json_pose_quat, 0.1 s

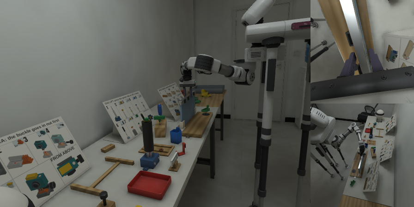R 621 -37 219, -1 1 -100, 100 -1 -1, 33. Base. Camera 259 1381 517, 40 -89 -23, -92 -39 -7
{"arm": {"position": [0.621, -0.037, 0.219], "rotation": [0.009, -0.711, -0.703, 0.001], "gripper": 0.033}, "base": [0.000, 0.000, 0.000]}

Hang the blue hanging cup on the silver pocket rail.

{"arm": {"position": [0.621, -0.035, 0.234], "rotation": [0.007, -0.718, -0.696, -0.001]}}
